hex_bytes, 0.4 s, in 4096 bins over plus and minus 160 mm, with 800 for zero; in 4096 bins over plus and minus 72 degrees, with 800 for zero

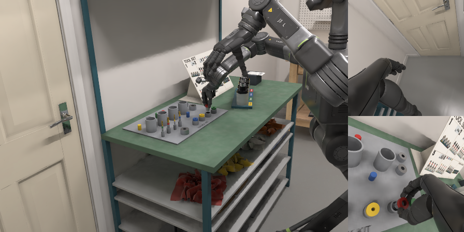R 153 590 1641, 0 100 0, -32 0 95, 20, tips 15 28 124, 23 63 126, 6 62 125, -10 41 58, -21 40 52. L 145 246 942, 0 100 0, 99 0 13, 96, tips 15 12 123, 21 -106 124, 4 -106 125, -13 -107 122, -28 -104 102. Base. Camera 668, -2 37 93, 100 5 0

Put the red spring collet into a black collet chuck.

6B58FC7158017FC823F138008008008008008008008008007F48097FB8008008007FC7FA803800800800000800800800800800800800800800800800800800800800800800800
